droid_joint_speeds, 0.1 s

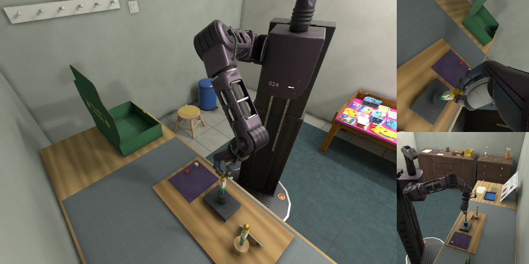R joints 112 6 -142 91 117 -71 173, 473 -84 200, 6 17 -98, -33 -93 -18, 6, tips 12 30 104, 20 51 105, 5 47 105, -8 35 47, -18 35 43. Torso joints 761. Base. Camera 864 35 727, -67 -36 -65, -45 89 -2

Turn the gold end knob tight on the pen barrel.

[0.03, 0.01, 0.00, 0.08, -0.09, 0.05, -0.08, 1.00, 0.000, -0.004, 0.012, 0.000, 0.000, 0.000, 0.000, 0.000, 0.000, 0.000, 0.000, 0.000, 0.000, 0.000, 0.000, 0.000, 0.000, 0.000, 0.00]
